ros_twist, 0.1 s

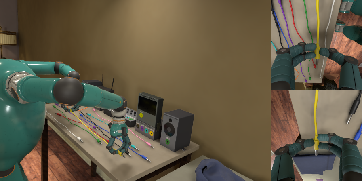R 332 -501 60, -1 -13 -99, 100 3 -1, 5, tips 0 -13 129, 12 9 130, -12 10 130. L 327 30 101, 1 15 -99, -100 -1 -1, 5, tips 0 13 130, 12 -9 130, -12 -10 132. Base. Camera -195 -1177 554, 65 73 -22, 76 -64 9

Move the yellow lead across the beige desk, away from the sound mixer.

right_twist: {linear: {x: -0.001, y: -0.003, z: -0.107}, angular: {x: 0.00, y: 0.00, z: 0.00}}
right_gripper: {position: 0.000}
right_thumb: {thumb_x: 0.000, thumb_y: 0.000, thumb_z: 0.000}
right_index: {index_x: 0.000, index_y: 0.000, index_z: 0.000}
right_middle: {middle_x: 0.000, middle_y: 0.000, middle_z: 0.000}
left_twist: {linear: {x: -0.009, y: 0.007, z: -0.168}, angular: {x: 0.00, y: 0.00, z: 0.00}}
left_gripper: {position: 0.000}
left_thumb: {thumb_x: 0.000, thumb_y: 0.000, thumb_z: 0.000}
left_index: {index_x: 0.000, index_y: 0.000, index_z: 0.000}
left_middle: {middle_x: 0.000, middle_y: 0.000, middle_z: 0.000}
cmd_vel: {linear: {x: 0.000, y: 0.000}, angular: {z: 0.00}}
